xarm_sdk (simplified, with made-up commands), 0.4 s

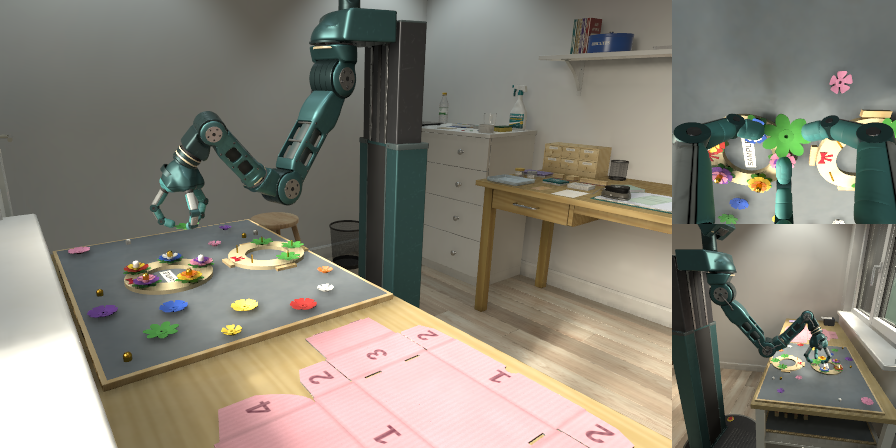R 526 134 91, 1 0 -100, -95 33 -1, 45, tips 0 -33 137, 26 15 137, -25 15 136. Base. Camera 660 1282 416, -40 -87 -28, -91 42 0
arm.set_servo_cartesian([526.4, 133.7, 91.0, -179.6, 0.3, -109.0])
arm.set_gripper_position(257)
arm.move_thumb(0.0, -32.7, 137.2)
arm.move_index(26.2, 15.1, 136.8)
arm.move_middle(-25.1, 14.5, 136.1)
base.move(0.0, 0.0, 0.0)

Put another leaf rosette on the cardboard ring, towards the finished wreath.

arm.set_servo_cartesian([435.8, 167.1, 67.2, -180.1, 0.1, -104.3])
arm.set_gripper_position(237)
arm.move_thumb(0.0, -31.3, 136.7)
arm.move_index(23.6, 14.3, 135.7)
arm.move_middle(-24.8, 14.1, 135.6)
